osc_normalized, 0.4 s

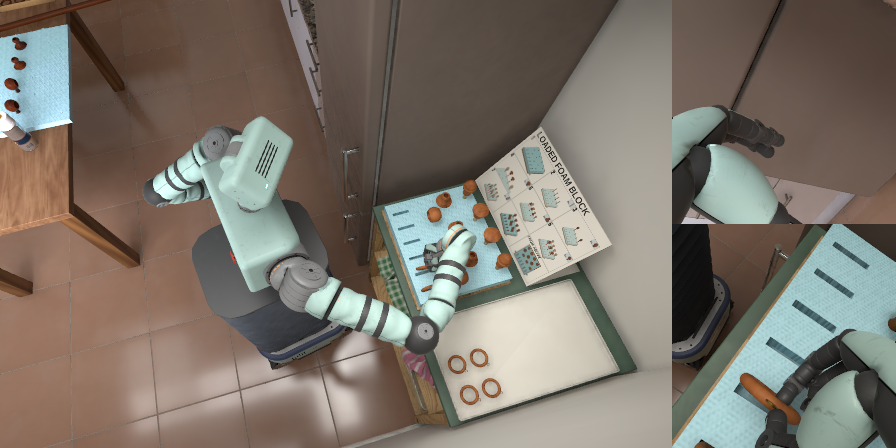R 432 -270 941, -33 -41 -85, 19 85 -48, 0, tips 14 29 90, 16 46 91, 6 37 56. L 83 384 692, 17 29 -94, -98 8 -16, 81, tips 13 10 103, 18 -89 104, 3 -90 105. Base. Camera 24 -556 2216, 15 39 -91, 90 -43 -3

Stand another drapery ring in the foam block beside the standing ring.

[0.026, -0.011, -0.058, -0.214, 0.070, 0.114, 1.00, 0.000, 0.000, 0.000, 0.000, 0.000, 0.000, 0.000, 0.000, 0.000, 0.002, 0.002, -0.001, 0.000, 0.000, 0.000, -1.00, 0.000, 0.000, 0.000, 0.000, 0.000, 0.000, 0.000, 0.000, 0.000, 0.000, 0.000, 0.000]
